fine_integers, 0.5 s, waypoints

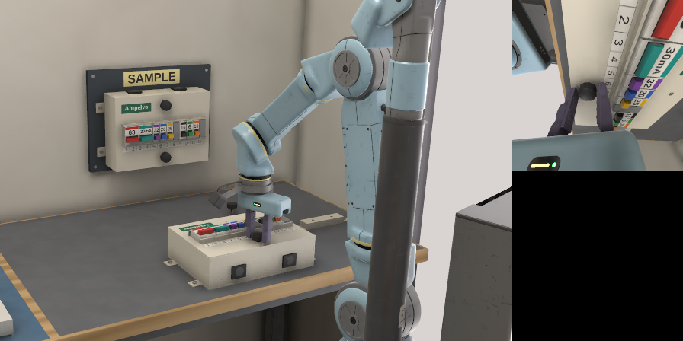R 391 -54 86, 0 0 -100, 100 5 0, 29. Base. Camera -511 980 621, 63 -72 -28, -75 -66 4
39141,-5412,8594,-21581,-22751,2,2875,0,0,0

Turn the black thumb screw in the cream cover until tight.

38332,-4250,8577,-7813,-30445,-48,2875,-1,6,2
